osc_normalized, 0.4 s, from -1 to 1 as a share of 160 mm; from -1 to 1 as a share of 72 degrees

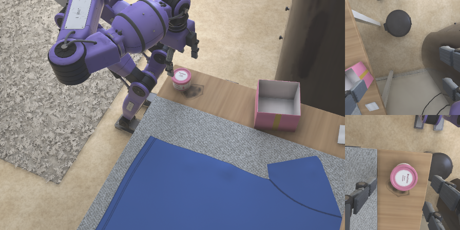R 383 -245 120, 0 0 -100, 14 99 0, 94. L 613 53 328, 0 0 -100, 0 100 0, 128. Camera 796 -1045 1141, -28 49 -83, 91 42 -6

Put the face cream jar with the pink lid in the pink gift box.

[-0.003, -0.004, -0.156, 0.000, 0.000, 0.000, -0.47, 0.000, -0.001, 0.000, 0.000, 0.000, 0.000, -1.00]
